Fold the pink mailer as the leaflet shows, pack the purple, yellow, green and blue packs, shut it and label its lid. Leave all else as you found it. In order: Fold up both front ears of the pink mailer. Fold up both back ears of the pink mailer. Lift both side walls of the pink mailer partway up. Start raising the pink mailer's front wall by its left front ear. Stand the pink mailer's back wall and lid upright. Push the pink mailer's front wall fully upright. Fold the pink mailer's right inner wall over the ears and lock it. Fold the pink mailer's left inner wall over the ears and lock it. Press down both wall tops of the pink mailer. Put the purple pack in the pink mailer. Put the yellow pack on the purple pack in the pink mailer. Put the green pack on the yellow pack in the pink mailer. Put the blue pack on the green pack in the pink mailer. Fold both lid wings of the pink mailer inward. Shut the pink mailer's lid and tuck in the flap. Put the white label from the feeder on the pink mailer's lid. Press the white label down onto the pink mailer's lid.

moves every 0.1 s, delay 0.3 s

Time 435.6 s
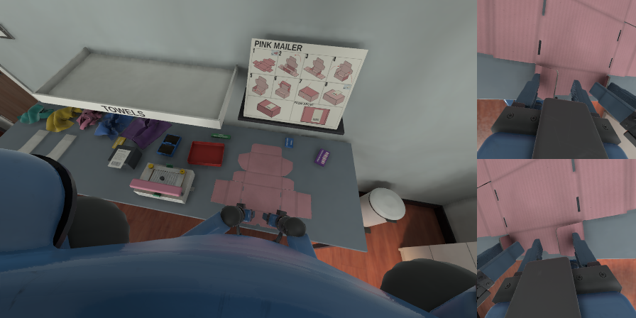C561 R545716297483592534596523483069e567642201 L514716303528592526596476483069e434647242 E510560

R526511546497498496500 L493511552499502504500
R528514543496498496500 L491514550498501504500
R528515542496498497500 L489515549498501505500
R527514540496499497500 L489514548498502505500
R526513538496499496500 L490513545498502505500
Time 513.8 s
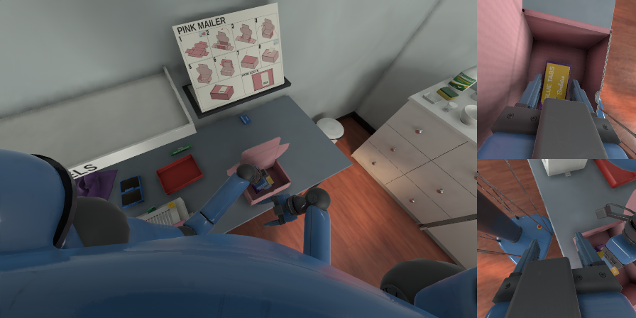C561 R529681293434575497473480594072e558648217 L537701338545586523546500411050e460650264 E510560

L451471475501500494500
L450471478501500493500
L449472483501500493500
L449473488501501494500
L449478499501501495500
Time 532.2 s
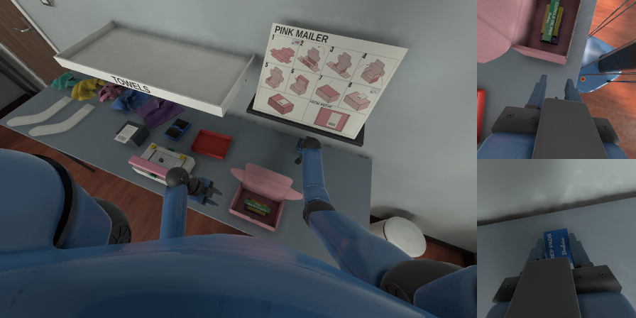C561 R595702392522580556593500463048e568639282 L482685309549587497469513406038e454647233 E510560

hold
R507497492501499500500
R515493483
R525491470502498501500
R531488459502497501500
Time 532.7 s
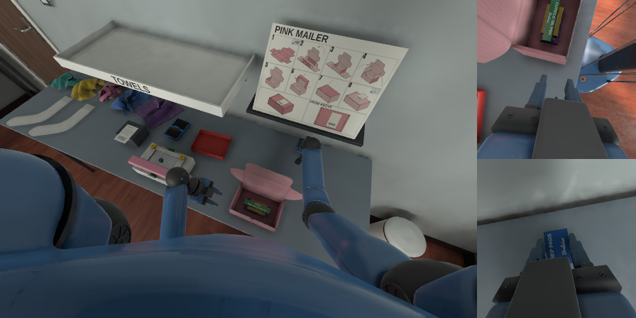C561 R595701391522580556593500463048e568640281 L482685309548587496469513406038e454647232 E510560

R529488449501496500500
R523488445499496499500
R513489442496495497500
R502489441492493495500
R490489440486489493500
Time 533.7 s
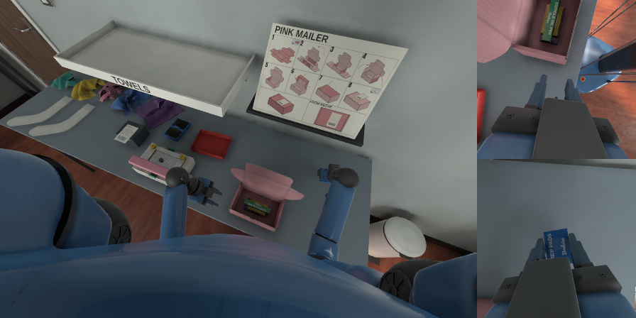C561 R607689340517587546598487488048e562651242 L482685309549587496469513406038e454647233 E510560

R461492448488467501500
R457491451492468504500
R452492457495471507500
R446494464498475509500
R441496473500478511500
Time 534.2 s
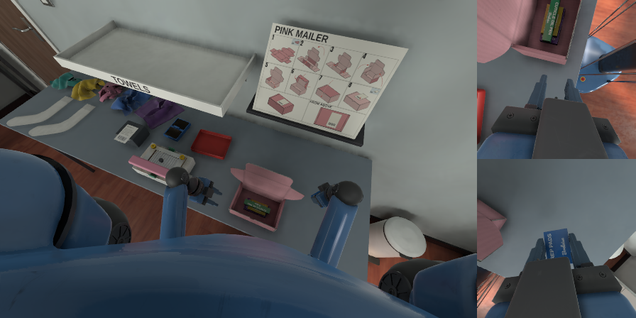C561 R590683310505597525584483551048e554649225 L482685309548587496469513406038e454647232 E510560

R438500482502480513500
R437506495503483515500
R438511508504486516500
R442518520505490516500
R448523528505493515500
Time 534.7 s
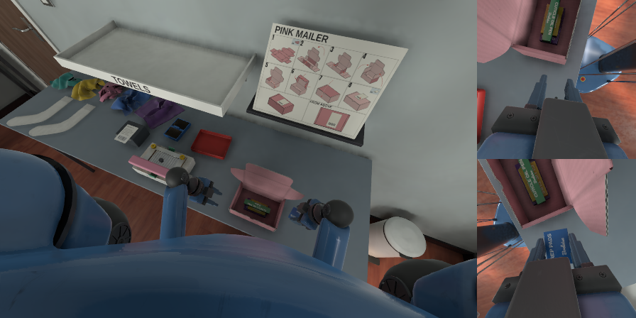C561 R560681292478596520554495584048e551644206 L483685309549587497469513406038e455647233 E510560

R458526530505496513500
R467527528504497511500
R480524519503499507500
R491519510501500503516
R497512503
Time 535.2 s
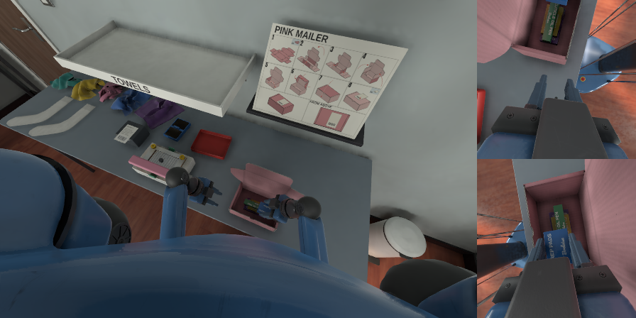C561 R530691302450584521539500592048e561646210 L482685309548587497469513406038e454647232 E510560

R500505501500500501500
R500502500
hold
hold
hold
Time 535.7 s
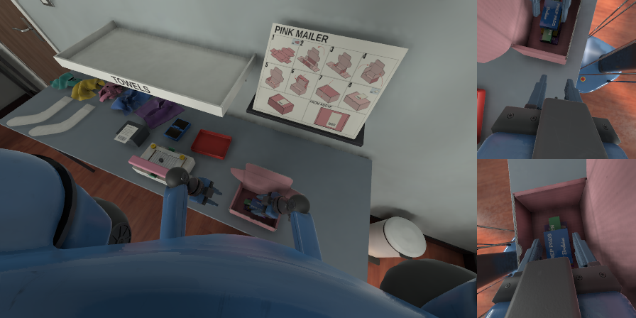C561 R525699308444580522537501593064e562647215 L482685309548587497469513406038e454647233 E510560

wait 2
R500494499500500500480
R500487497
R498479490
R497472482
R495470472
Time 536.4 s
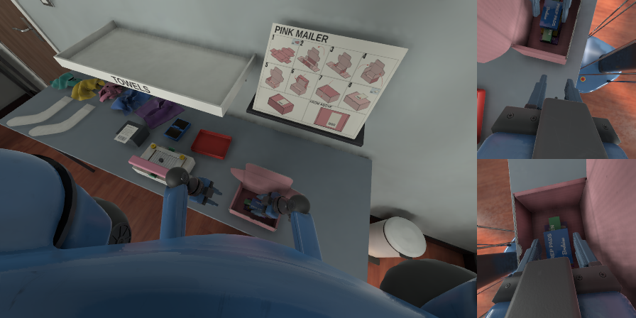C561 R525698308444580522537500593064e562647215 L482685309548587497469513406038e454647232 E510560

R494473466
R495481470
R496489480
R498495491
hold
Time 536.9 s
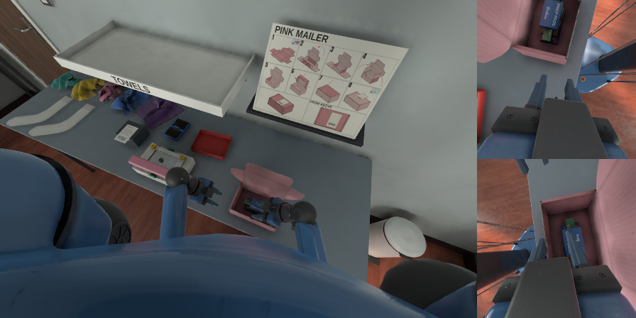C561 R523684296444580522538500593044e565643203 L482685309549587496469513406038e454647232 E510560

R500500501500500500500
hold
B500501499
B497503496
B492508488
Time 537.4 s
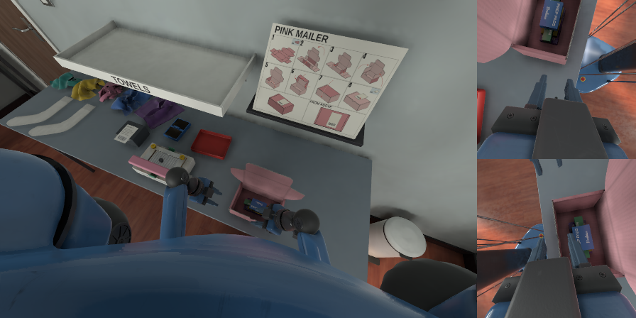C561 R522681290444580522538500593044e567641198 L482685309548587496469513406038e454647232 E510560

B486513479
R498499498 B481519471
B477523465
B473527458
B470531453
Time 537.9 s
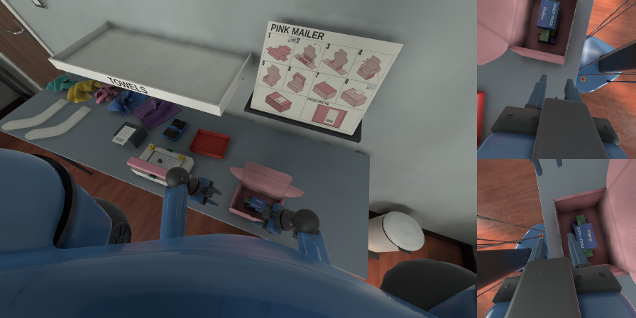C561 R521682290444580522538501593044e565641198 L482685309548588496469513406038e453647231 E510560

B468534449
B467535447
B466535445
B466535445
B467534447
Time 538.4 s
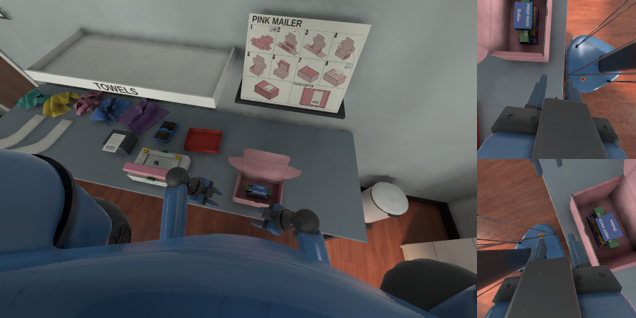C561 R522681291444580522538500593044e566641199 L482685309548587497469513406038e454647233 E510560

B469533450
B472530454
B475526460
B479521467
B483516473
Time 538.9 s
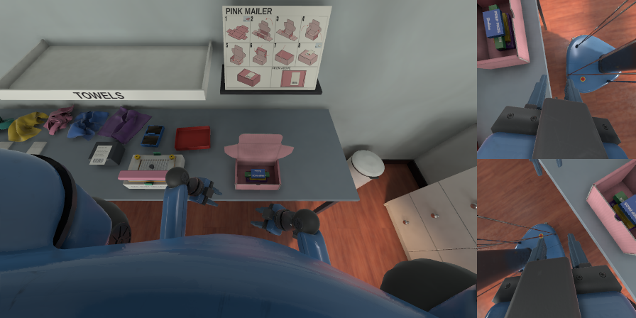C560 R522681291444580523538500593044e567641199 L482685309548587497469514406038e454647233 E510560

B488511481
B493506490
hold
hold
R504499509 L501497510501498500506
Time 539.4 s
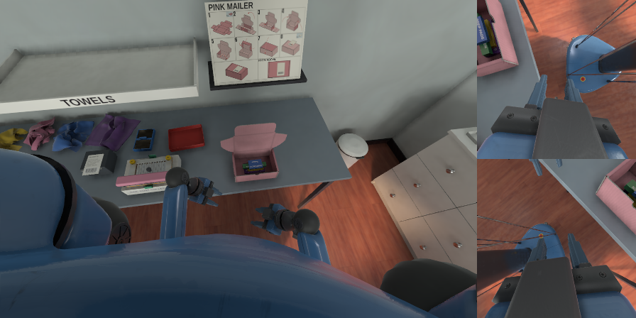C560 R522681291444580523538500593044e567641199 L483685309549587497469514406038e455647233 E510560

R508497518 L500493520502495500500
R512494531501499500500 L497489533502491499500
R517493542501498499500 L495485546503488499500
R523493550501497499500 L493484555503486499500
R526493553501497499500 L490484558502484499500
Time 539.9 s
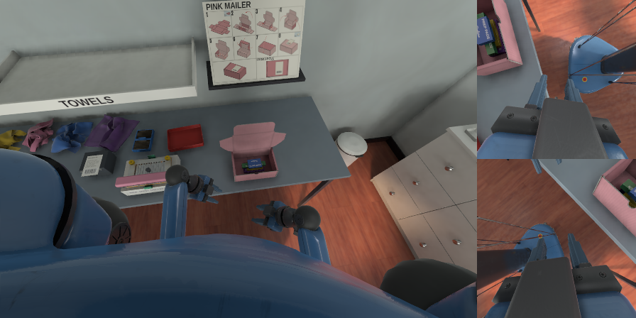C561 R523681294444580522538500593044e564643202 L482683313549587500472515405038e454648235 E510560

R528493552501497499500 L489484558499485499500
R529493550501496499500 L489484556496486499500
R530494550501496498500 L492483555493488499500
R531495550500496498500 L497482553491491498500
R531495549500494498500 L502483546491494498500
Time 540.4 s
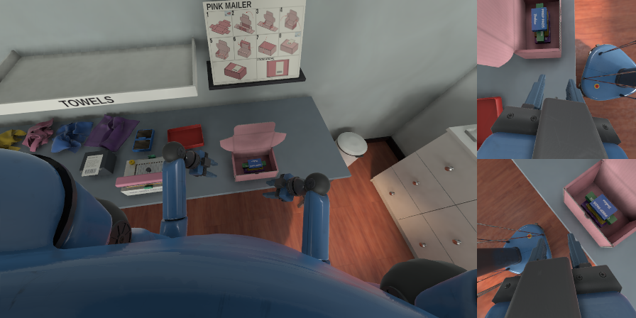C561 R536677321444580521533498595044e560650231 L478675342548586515499518402044e454651258 E510560

R531494549500493498500 L505486537493496499500
R531494549500493498500 L505490523495498499500
R530493548500492497500 L503494510
R527491548500489497500 L501497503500500500500
R523489548500487496500
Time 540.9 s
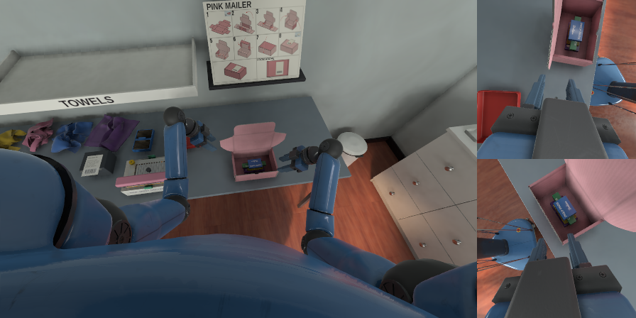C561 R553674348444581515522497598044e567646264 L477666369549587509515502401044e452644289 E510560

R515488545499487496500
R507488540498486496500
R501488531499488496500
R498490521499491496500
R498494510499495498500
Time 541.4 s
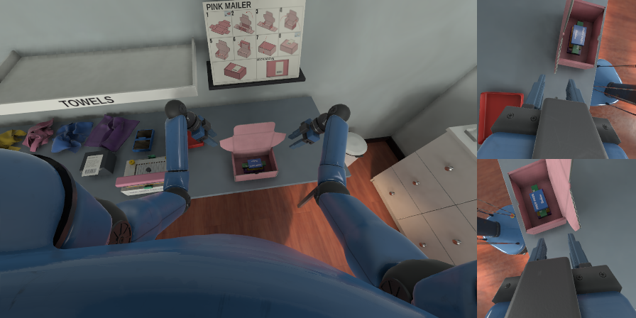C561 R566669376446584502500498600044e577627298 L477664372549587507515500401044e452643294 E510560

R499497503500498499500
hold
R500500500
hold
R497504500 L502504501
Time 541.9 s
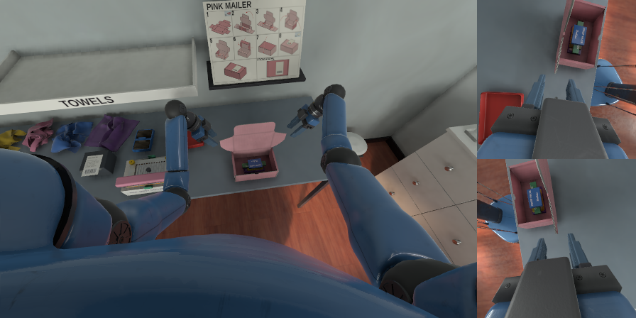C561 R566665386450586492485501599044e578610313 L477664372549587507515500401044e452643293 E510560

R495510499 L506510502
R492517498501501500500 L511516503
R489522499 L514522504500501500500
R490519499 L513520503
R493513499500500500460 L508513502501500500460
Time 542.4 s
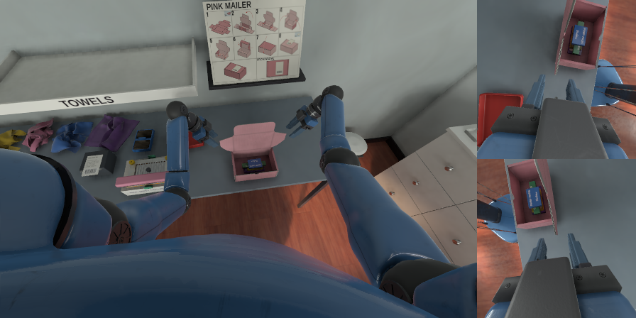C561 R565667386451587492485501599044e577610313 L479667373549587507515500401044e453643293 E510560

R496507499500500500460 L504506501501500500460
R498502499500500500460 L501502500500500500460
R500499500500500500461 L500500499500500500466
R500499500 L500499499
hold
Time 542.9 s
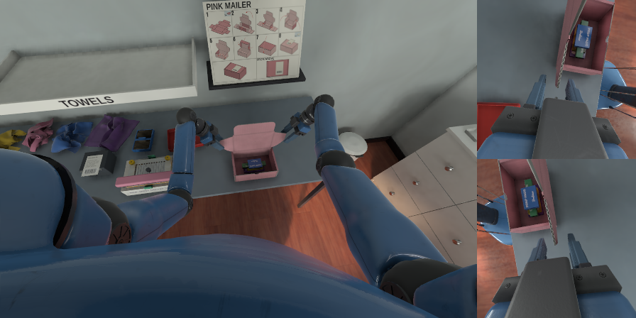C561 R561675385450587493486500599039e575612312 L484675374549587507514500401034e454643292 E510560

hold
R500500498501504500500 L501499498501496500500
R500500494501509500500 L502499495501491500500
R500500489502516501500 L503500490502484500500
R499501486503523501500 L505501487503477500500
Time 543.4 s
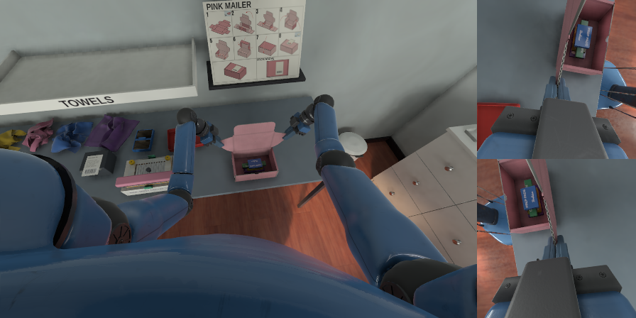C561 R561675385450586493486500599006e575612312 L484675374549587507514500401006e454643292 E510560

R497502483503526502500 L507501485504474499500
R495502483503526502500 L509502485504473499500
R493503484504526503500 L510502486504473498500
R492503485504526503500 L510503487505474498500
R491503486503527503500 L510502489504474498500
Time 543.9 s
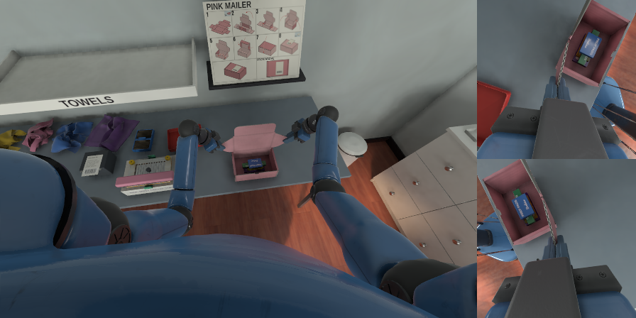C561 R561676380450586514520495598006e573631294 L485676369544586527546505411006e455648277 E510560

R490503488502527504500 L511502490503473497500
R489503489502526504500 L512502492503473497500
R489503490502526504500 L513503493503474497500
R488503491501527504500 L514503494503474497500
R488502493501527504500 L514502495503474496500
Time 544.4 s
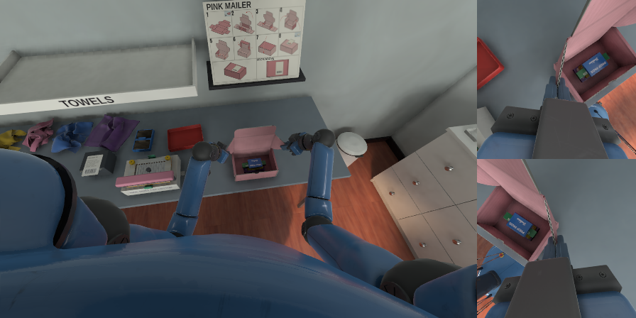C561 R558677372461581543566492575006e566645270 L491677362526582552584508447006e455651258 E510560

R487503494502526504500 L514503497503474496500
R487503494503525505500 L513503498504475496500
R490507493508520506500 L511507496509480497500
R494511492514514506500 L508511493515486498500
R498515490520505504500 L504515491520494501500
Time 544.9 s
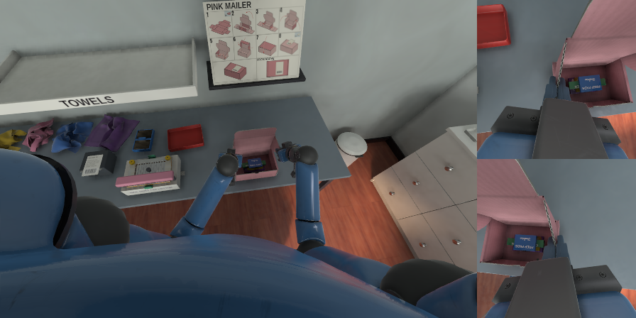C561 R552678367482577561594497533006e561649253 L498678359500577564600503495006e455651257 E510560

R501518491524498502500 L500518490523501504500
R503516492521496501500 L499517492520505505500
R504512494515496500500 L499513495514505504500
R503507498509498499500 L499508497508503502500
L499504499
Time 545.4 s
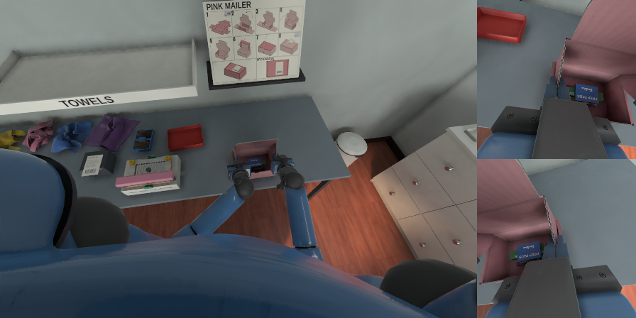C560 R549684363488554583599501513006e561650234 L501684356486553583599500516006e450650253 E510560

hold
hold
R500500500500500500516
hold
hold
hold
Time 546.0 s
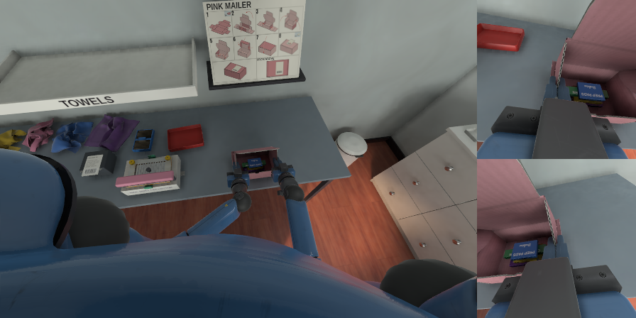C561 R550687361485541590599498517006e561650229 L501687354489540591599502512006e447650250 E510560

hold
hold
R501498497
R503495490
R504490481499499498540
R504481470498496492540
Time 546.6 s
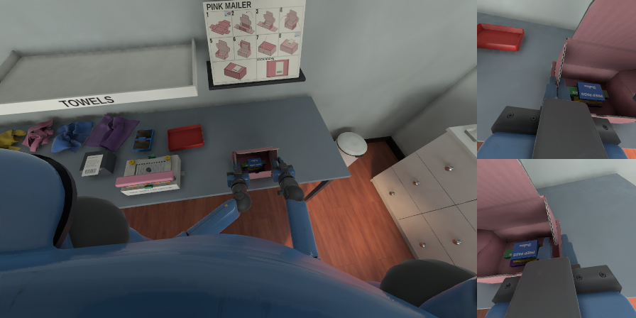C561 R550687361485541590599498517022e561650229 L501687354489540591599502512006e447650250 E510560

R502471465496492484534
R496461469492486474500
R490453480489480467500
R484450494488477465500
R479451508488477467500
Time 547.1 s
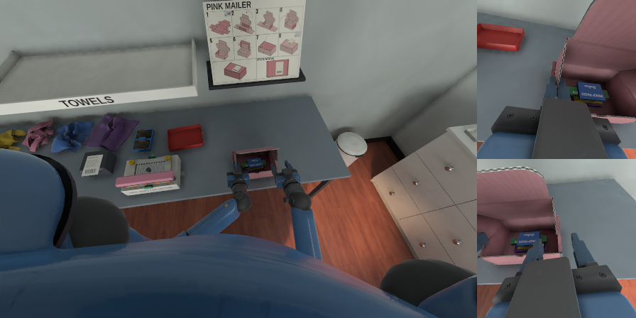C561 R552679349485546588596486523065e561648217 L501687354489540591599502512006e447650251 E510560

R474455521488476471500
R470462531487475475500
R466473538486473478500
R465486539485472481500
R468504533484472485500
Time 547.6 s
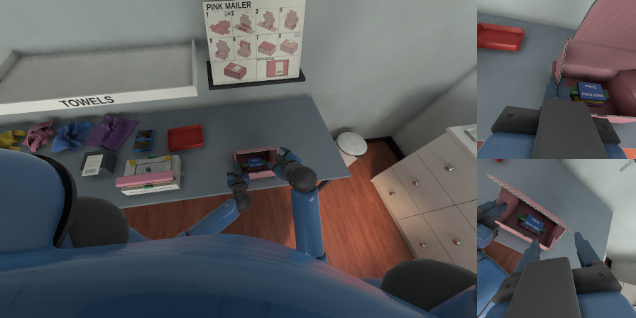C560 R542653347488571570556447564070e561651237 L501687354489540591599502512006e447650251 E510560

R473519522485475490500
R485525503489484495500
R495527489492492498500
R499528485492497499500
R500531487492499499482
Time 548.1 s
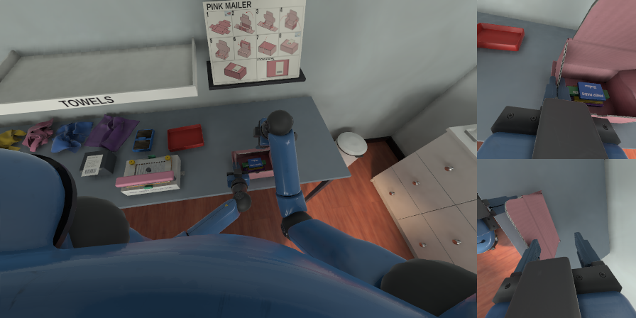C561 R525650365486591540497459591070e550641277 L501687354489540591599502512006e447650250 E510560

R500534493494500500500
R500533497496500500472
R500529499
R501524500501501501466
R502518503503501501500
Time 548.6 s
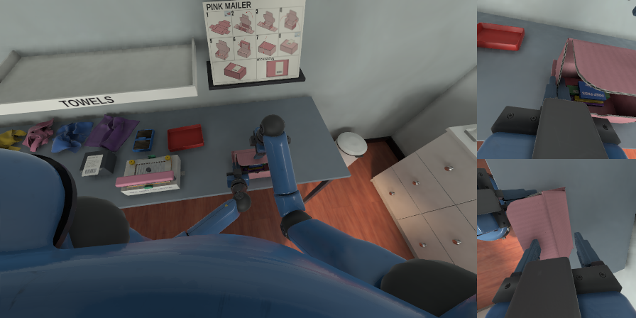C561 R523665360486596525489474596070e550642275 L501688354488540591599502512006e447650251 E510560

R504515505503501501500
R506516507504502501500
R506514508505502501500
R506511507504502501500
R505508505503502501500
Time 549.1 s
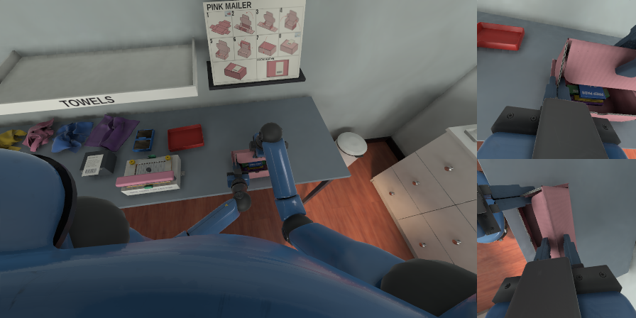C560 R524673362486595527488471595029e552644273 L501688354489541591599502512006e447650251 E510560

R504506503
R503505501
hold
hold
L500500500500500500516
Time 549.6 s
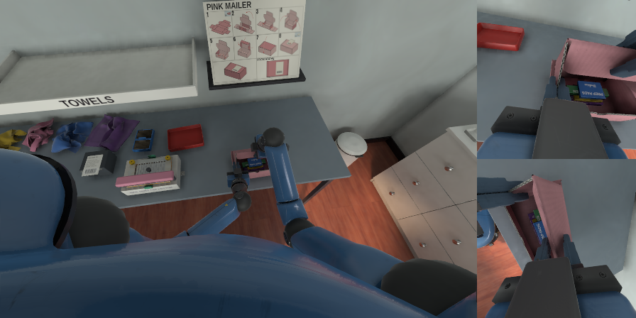C561 R525676365484593535490464593028e553645270 L501687354489541591599502512006e447650251 E510560

hold
hold
hold
hold
hold
L500499497
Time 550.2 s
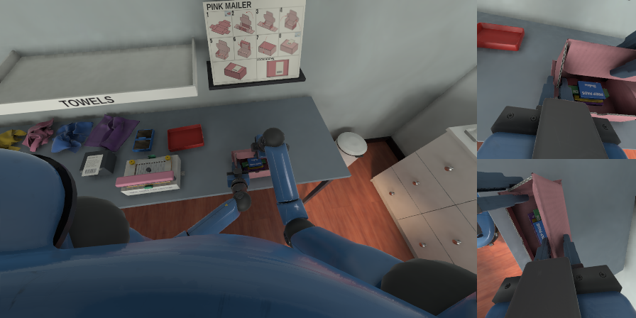C561 R525676365485593535490464593028e553645270 L501687354489541591599502512021e447650251 E510560

L500495490
R501503499501501500500 L499491483
R501504498503501500500 L492489477
R501506497505501501500 L483488476
R502510494511501502500 L469489481
